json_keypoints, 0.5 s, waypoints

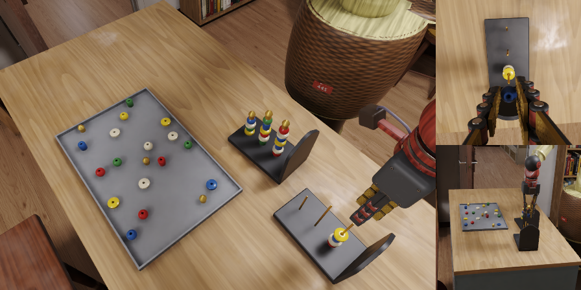R 639 197 205, 0 -1 -100, -94 34 0, 21. Base. Camera 920 93 668, -46 -31 -83, -55 84 0
{"arm": {"points": [639.4, 197.6, 324.6, 658.0, 189.6, 204.6, 619.8, 203.5, 204.6]}, "base": [0.0, 0.0, 0.000]}

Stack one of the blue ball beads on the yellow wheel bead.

{"arm": {"points": [639.9, 198.2, 280.3, 657.3, 190.7, 160.3, 621.8, 203.6, 160.3]}, "base": [0.0, -0.2, 0.000]}
